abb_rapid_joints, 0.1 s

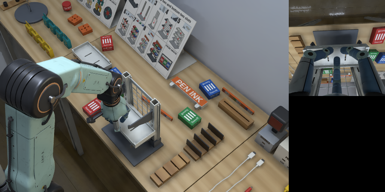R joints -20 6 128 -5 35 -34, 348 126 1015, 9 2 -100, 54 84 7, 21, tips 0 -18 147, 16 9 146, -16 9 147. Torso joints 298. Base. Camera -14 -486 2062, 39 48 -79, 77 -64 -1
MoveAbsJ [-20.1,5.6,128.3,-4.7,35.1,-33.7], vmax, fine, tool0;
g_MoveTo 21.3;
Set_thumb [0.0,-18.4,146.5];
Set_index [16.1,9.3,146.5];
Set_middle [-16.3,9.4,146.7];
Set_torso [297.7];
Set_base [0.0,0.0,0.0];

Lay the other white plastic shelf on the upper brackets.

MoveAbsJ [-20.9,4.2,126.1,-5.1,40.7,-33.8], vmax, fine, tool0;
g_MoveTo 21.9;
Set_thumb [0.0,-18.3,146.5];
Set_index [17.3,9.4,146.3];
Set_middle [-16.5,9.0,146.5];
Set_base [0.0,-0.1,0.0];
